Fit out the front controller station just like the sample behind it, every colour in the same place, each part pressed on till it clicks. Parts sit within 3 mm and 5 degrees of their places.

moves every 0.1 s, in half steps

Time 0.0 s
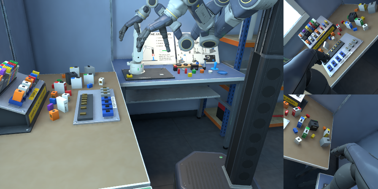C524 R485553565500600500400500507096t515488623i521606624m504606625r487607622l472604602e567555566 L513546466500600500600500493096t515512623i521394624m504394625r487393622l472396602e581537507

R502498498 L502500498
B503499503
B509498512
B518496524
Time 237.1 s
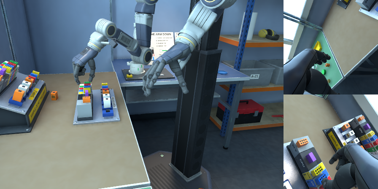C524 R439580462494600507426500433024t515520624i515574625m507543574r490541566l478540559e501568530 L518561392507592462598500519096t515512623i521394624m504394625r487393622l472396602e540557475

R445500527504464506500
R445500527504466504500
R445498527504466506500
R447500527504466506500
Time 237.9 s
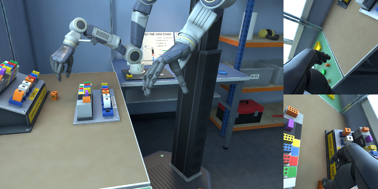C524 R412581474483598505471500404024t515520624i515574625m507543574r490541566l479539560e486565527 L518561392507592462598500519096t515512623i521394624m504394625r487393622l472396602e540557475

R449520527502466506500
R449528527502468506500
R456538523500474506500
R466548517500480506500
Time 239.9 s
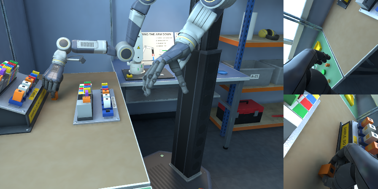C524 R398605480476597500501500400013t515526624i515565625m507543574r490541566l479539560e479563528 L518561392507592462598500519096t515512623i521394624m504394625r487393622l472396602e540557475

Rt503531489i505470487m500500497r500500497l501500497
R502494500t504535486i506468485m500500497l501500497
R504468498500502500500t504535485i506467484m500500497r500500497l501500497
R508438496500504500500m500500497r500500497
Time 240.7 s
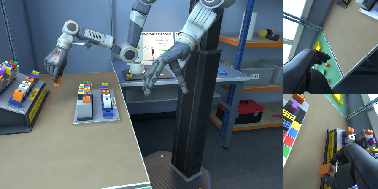C524 R407583475476597504483500402011t515528624i516564625m507544567r491540559l479539553e482564528 L518561393507592462598500519096t515512623i521394624m504394625r487393622l472396602e540557475

R563458461500536498500
R563470461500536500500m500500497l500501498
R563480463500536500500m500501498r499501499
R563486463500536500500
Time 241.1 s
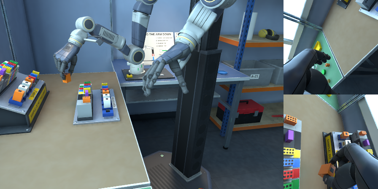C524 R421577467479597510456500410011t515528624i516564625m507544563r490542557l479541551e491566527 L518561392507592462598500519096t515512623i521394624m504394625r487393622l472396602e540557475

R563492461500536500500
R563496461500536500500m500501499r500501499l500501499
R563496463500536500500
R563498463500536500500
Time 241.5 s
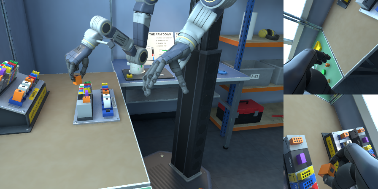C524 R435576458482597516433500425012t515528624i516564625m507545563r490542556l478542551e495567526 L518561392507592462598500519096t515512623i521394624m504394625r487393622l472396602e540557475

R561500463500536500500
R561500463500536498500
R563498463500536498500
R563500463500536500500
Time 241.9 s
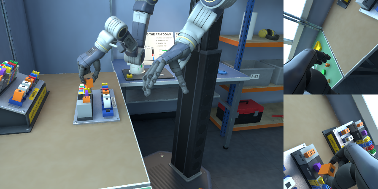C524 R449577450487597520416500446012t515528624i516564625m507545562r490542556l478542551e492566521 L518561392507592462598500519096t515512623i521394624m504394625r487393622l472396602e540557475

R561504463500536500500
R561510463500536500500
R559518465500534500500
R555528467500530498500
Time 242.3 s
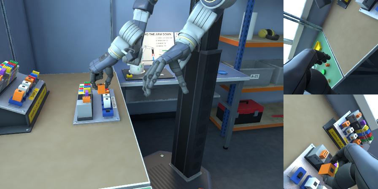C524 R462580442493597523404500471012t515528624i516564625m507545562r490542556l478542551e490563510 L518561392507592462598500519096t515512623i521394624m504394625r487393622l472396602e540557475

R541542475500524498500t506534485r500501500
R526554485500516500500
R512556496
R504550502
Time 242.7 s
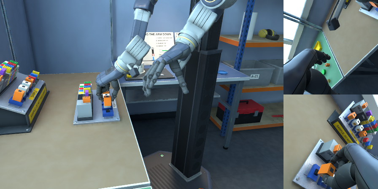C524 R467590439495597524402500480012t517528624i516564625m507545562r490543556l478542550e491563507 L518562392507592462598500519096t515512623i521394624m504394625r487393622l472396602e540557475

R502528502
R502508502
hold
Rt503534486
hold
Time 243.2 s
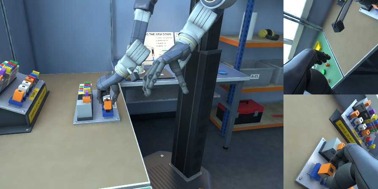C524 R467594439495597523402500480012t517528624i516564625m507545562r490543556l478542550e492563508 L518561392507592462598500519096t515512623i521394624m504394625r487393622l472396602e540557475

R500504502500496500500
R500510504500494500500
R500514504500494500500
R500516502
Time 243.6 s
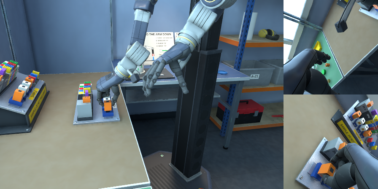C524 R467596439494597523403500477012t517528624i516564625m507545562r490543556l478542550e492564510 L518561392507592462598500519096t515512623i521394624m504394625r487393622l472396602e540557475

R502520502
R502526504
R500534504
R500536504
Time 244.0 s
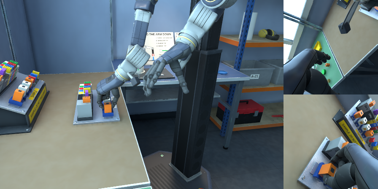C524 R467599439494597523403499476012t514527624i515563625m507545562r490543556l478542550e493564511 L519561393507592462598500519096t515512623i521394624m504394625r487393622l472396602e540556475

R502530504
R500530504502500498500
hold
hold
R500516502502500498500
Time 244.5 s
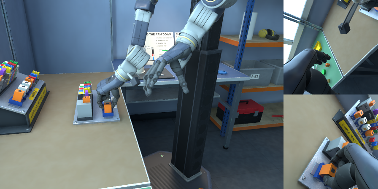C524 R467599439494597522403499477012t514527623i515563625m507545562r490543556l478542550e493564511 L519561393507592462598500519096t515512623i521394624m504394625r487393622l472396602e540557475

R500506500t504526491i505474490e492498498
R500502500t501509498i502491498
R500502500t500499500i500501500
R502502500500500500500t500499500i500502500
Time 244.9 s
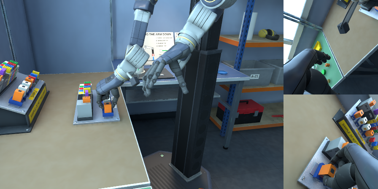C524 R467598439495597523403500477014t514526624i515564625m507545562r490543556l478542550e492564510 L518562392507592462598500519096t515512623i521394624m504394625r487393622l472396602e540557475

Rt500498500i500503500
Rt500497500i500504500
R502494502t501494500i500508500m500499505r500498503l500499503
R500466504t501495500m500498507r500499503
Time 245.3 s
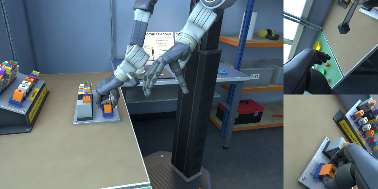C524 R467599439495597523403500477019t514523624i515568625m507545562r490543556l478542551e492564510 L518561392507592462598500519096t515512623i521394624m504394625r487393622l472396602e540557475

R498436508t501498500i500504500m499499508r500498506l501498506
R494418522498500500500m499500506r500499504l500499503
R489412540t501496500i500505500m500500505
R481422564496502498500t500488500i500513500m500500502r500500502l500500502
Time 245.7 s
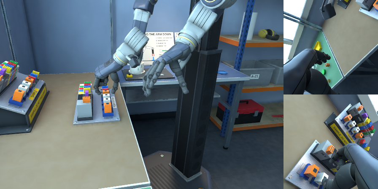C524 R465582443495597522403500477025t515519624i515575625m506544572r490541562l478540556e490563510 L518561392507592462598500519096t515512623i521394624m504394625r487393622l472396602e540557475

R476436583494502498500t500483500i500517500m500500502r500500502
R470454595494500498500r500500502
R468470601494500498500t500493500r500500502l501500502
R468480605494500498500
